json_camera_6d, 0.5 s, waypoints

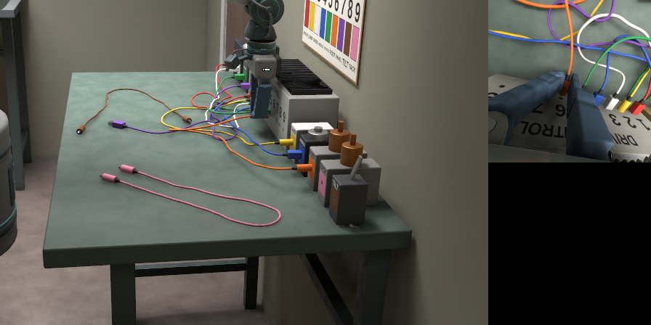R 31 -112 1606, -4 90 42, -19 -42 89, 10. Base. Camera 520, 4 -93 -36
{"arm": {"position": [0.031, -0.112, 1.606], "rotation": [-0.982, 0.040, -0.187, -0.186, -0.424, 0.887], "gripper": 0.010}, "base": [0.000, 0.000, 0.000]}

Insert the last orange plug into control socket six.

{"arm": {"position": [0.045, -0.112, 1.609], "rotation": [-0.981, 0.042, -0.188, -0.188, -0.425, 0.886], "gripper": 0.000}, "base": [0.000, 0.000, 0.000]}
